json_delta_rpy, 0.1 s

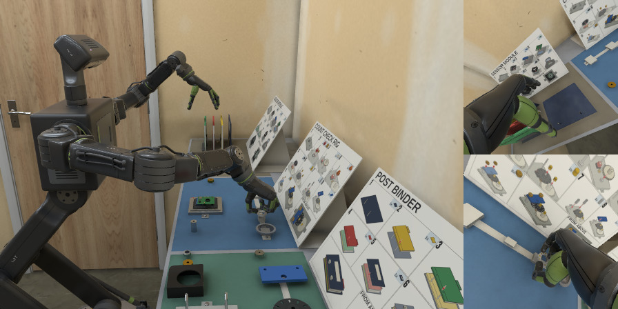R 605 -142 19, -1 0 -100, 100 0 -1, 11, tips 17 27 106, 18 64 108, 6 44 68, -10 41 61, -21 40 55. L 413 384 264, 1 0 -100, -100 0 -1, 96, tips 15 12 123, 21 -106 124, 4 -106 125, -13 -107 122, -28 -104 102. Base. Camera 446 -1166 565, 6 95 -32, 100 -6 1

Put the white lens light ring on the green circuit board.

{"right": {"position": {"x": -7.2, "y": 4.0, "z": 12.0}, "grip": 0.08}}
